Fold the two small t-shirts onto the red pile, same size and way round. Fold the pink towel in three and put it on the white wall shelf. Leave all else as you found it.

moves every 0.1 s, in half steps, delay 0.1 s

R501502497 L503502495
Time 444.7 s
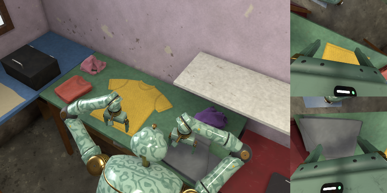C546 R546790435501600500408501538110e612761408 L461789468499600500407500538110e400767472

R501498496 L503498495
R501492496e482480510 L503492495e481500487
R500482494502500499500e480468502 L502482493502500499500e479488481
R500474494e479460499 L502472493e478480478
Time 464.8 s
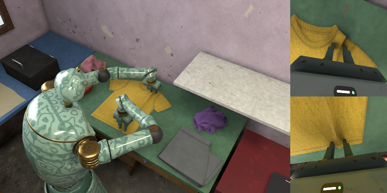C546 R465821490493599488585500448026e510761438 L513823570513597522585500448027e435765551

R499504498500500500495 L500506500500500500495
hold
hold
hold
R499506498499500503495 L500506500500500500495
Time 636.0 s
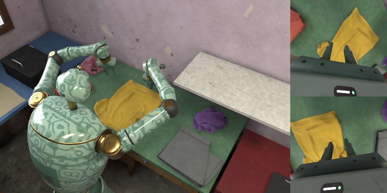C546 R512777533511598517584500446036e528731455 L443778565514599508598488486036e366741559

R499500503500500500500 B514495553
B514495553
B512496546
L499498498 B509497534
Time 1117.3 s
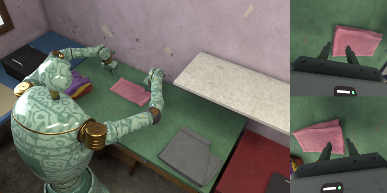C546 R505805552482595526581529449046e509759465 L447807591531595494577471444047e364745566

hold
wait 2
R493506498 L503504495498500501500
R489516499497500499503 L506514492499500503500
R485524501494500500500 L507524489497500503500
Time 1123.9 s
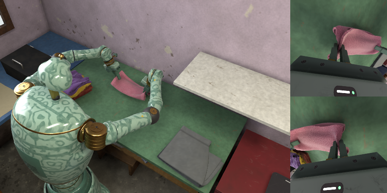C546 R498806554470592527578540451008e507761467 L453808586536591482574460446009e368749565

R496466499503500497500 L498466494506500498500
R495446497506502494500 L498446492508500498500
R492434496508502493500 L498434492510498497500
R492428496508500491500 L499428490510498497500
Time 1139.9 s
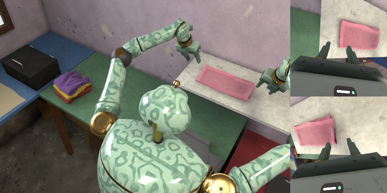C546 R633707462495591542585526454052e632684367 L560708511540591511575474439052e475676476

R487474473503500497500 L487472473
R486478477503500497503 L489476474504500499503
R490484482 L491484480
R494490487 L495490485
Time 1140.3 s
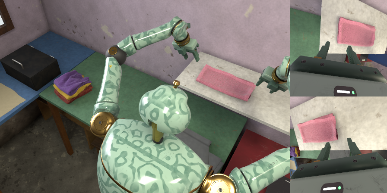C546 R630700457497590545586525455055e633682362 L557701507542589514575475438055e470673476

R497496490
hold
R501502496502500499500 L501500496
hold
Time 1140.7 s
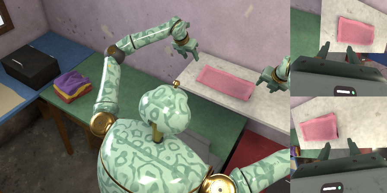C546 R629698456497589545586525455055e633681361 L556700505542589514575475438055e469672475

L500500494502500499500
hold
hold
hold
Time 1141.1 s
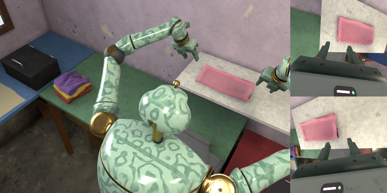C546 R629698456498589545586525455055e633681361 L556700505543589515574475438055e468672475

hold
R502504493 L503502495
R503506491 L502504493
L502504493
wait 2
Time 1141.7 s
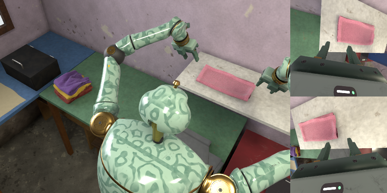C546 R629699455498589545586525455055e634682360 L556700505543589515574475438055e468673475

R489500480502500499506 L490500482502500499506
R479498463502500499519 L478498465504500499518
R468496445503500497500 L466496446506500498500
R458494434504500494512 L456496434506500498513
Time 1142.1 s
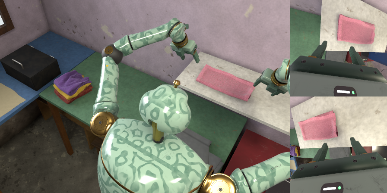C546 R627699452498589546586525455074e635682356 L554700502543589516574475438073e465672475

R456494428504500494500 L452496431506500498500
R456496428505500496509 L452496431506500498509
R462496435503500497500 L459498438506500498500
R467496443503500497504 L464496447504500499504
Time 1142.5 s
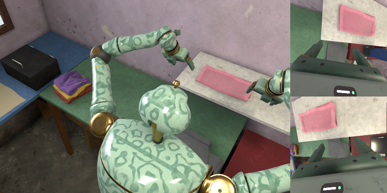C546 R617697438503587550587523455095e637683344 L544699488545587521574477437095e452672474

R475498456 L472498459503500501500
R484500470500500500500 L482500470503500501500
R493500483500500500500 L494500483
L499500492
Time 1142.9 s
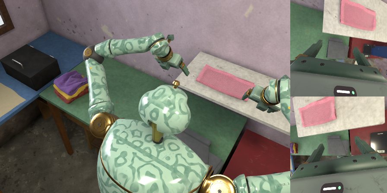C546 R611696428505586551587522455099e638684337 L537698479546586524574478436099e446672473

hold
hold
hold
hold
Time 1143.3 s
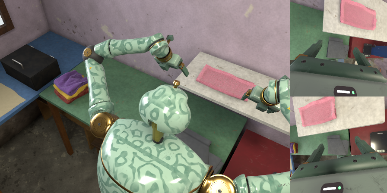C546 R611696428505586551587522455099e638684337 L537698479546586524574478436099e446672473

hold
hold
hold
hold
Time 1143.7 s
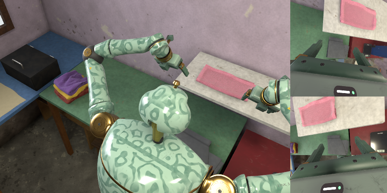C546 R611696428505586551587522455099e638684337 L537698479546586524574478436099e446672473

hold
hold
hold
hold
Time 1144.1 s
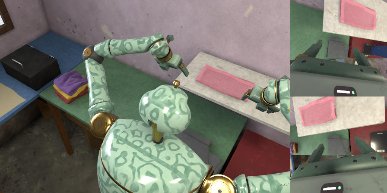C546 R611696428505586551587522455099e638684337 L537698479546586524574478436099e446672473

done
